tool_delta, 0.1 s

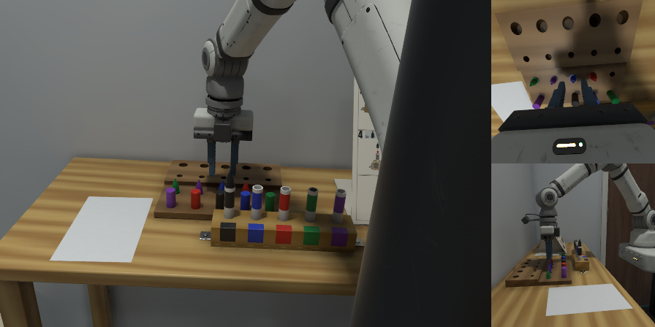R -30 393 797, 0 100 0, 100 0 -2, 31. Base. Camera 463, 2 43 90, 100 -4 0

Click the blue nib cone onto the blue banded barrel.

R500500523500500500500
